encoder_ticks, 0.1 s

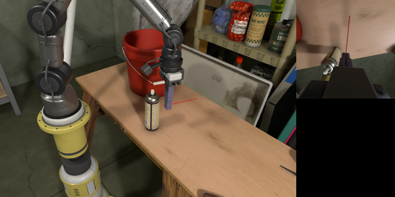R joints 1 8 22 108 -1 42 -20, 358 -7 153, 0 -1 -100, 33 -94 1, 1. Camera 279 -621 615, 2 82 -58, 100 -2 1
2057,2136,2298,3276,2040,2530,1825,1

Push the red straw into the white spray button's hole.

1991,2135,2276,3252,2048,2578,1845,0
